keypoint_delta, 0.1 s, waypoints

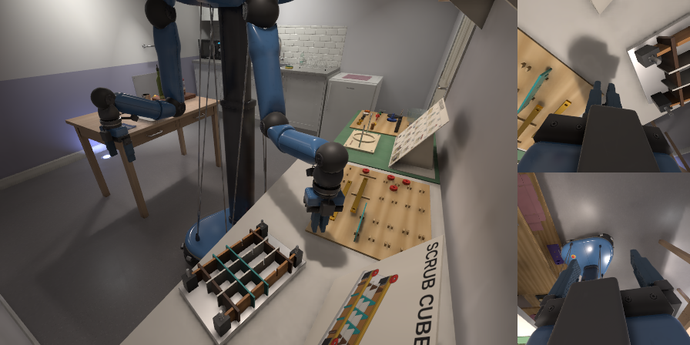R -539 447 840, 0 100 0, -90 0 44, 94. L 176 491 500, 0 100 -1, -100 0 -5, 13. Base. Camera 1400, 1 53 85, 100 -1 0

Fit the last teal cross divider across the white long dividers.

R500501500 L567500534498500510506499491 B500500500
